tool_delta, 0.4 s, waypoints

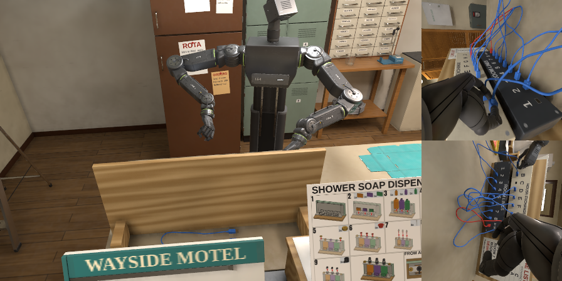R -73 835 1305, -57 68 -46, 62 0 -78, 16, tips 14 19 91, 14 59 91, 5 36 62, -8 34 56, -18 33 50. L 296 823 1036, 6 68 -73, 100 0 7, 4, tips 15 -27 91, 15 -50 92, 6 -38 53, -9 -36 47, -18 -36 43. Base. Camera 1019, -2 54 84, 100 4 0

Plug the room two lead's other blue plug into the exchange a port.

R500500500500500500500t500499500i500500500m500500500r500500500l500500500 L497500500504498507496t503478487i504519485m500500500r500500500l501500500 B500500500
